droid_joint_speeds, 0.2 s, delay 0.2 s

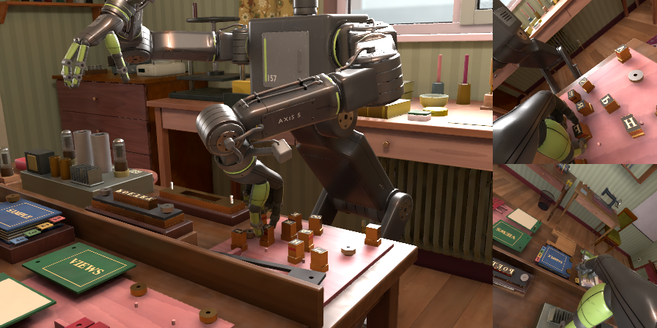R joints 92 28 -65 92 -120 97 -124, 562 -104 289, 0 0 -100, 100 0 0, 96, tips 15 -12 123, 21 106 124, 4 106 125, -13 107 122, -28 104 102. L joints 81 39 -94 62 111 -107 -142, 464 292 35, 0 -1 -100, 97 22 0, 15, tips 15 -26 124, 15 -68 125, 6 -44 74, -10 -40 66, -22 -39 59. Torso joints 382. Base. Camera 1055 902 375, -65 -72 -25, -74 67 -3

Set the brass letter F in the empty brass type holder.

[0.00, 0.00, 0.00, 0.00, 0.00, 0.00, 0.00, 0.00, 0.000, 0.000, 0.000, 0.000, 0.000, 0.000, 0.000, 0.000, 0.000, 0.000, 0.000, 0.000, 0.000, 0.000, 0.000, 0.00, 0.00, 0.00, 0.00, 0.00, 0.00, 0.00, 0.92, 0.001, 0.004, -0.004, 0.001, 0.001, 0.001, 0.000, 0.000, 0.000, 0.000, 0.000, 0.000, 0.000, 0.000, 0.000, 0.000, 0.000, 0.000, 0.00]
